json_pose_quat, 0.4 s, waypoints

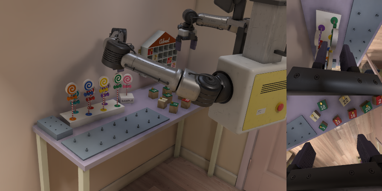R 544 -59 348, 0 0 -100, 0 -100 0, 94. L 588 335 253, -2 -1 -100, -98 -18 2, 30. Base. Camera -728 986 764, 78 -48 -41, -50 -86 7
{"right": {"position": [0.544, -0.059, 0.348], "rotation": [0.000, -1.000, 0.000, 0.000], "gripper": 0.094}, "left": {"position": [0.588, 0.335, 0.253], "rotation": [0.009, 0.769, -0.639, -0.003], "gripper": 0.030}, "base": [0.000, 0.000, 0.000]}

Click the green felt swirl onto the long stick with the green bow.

{"left": {"position": [0.587, 0.341, 0.188], "rotation": [0.024, 0.783, -0.621, 0.014]}}
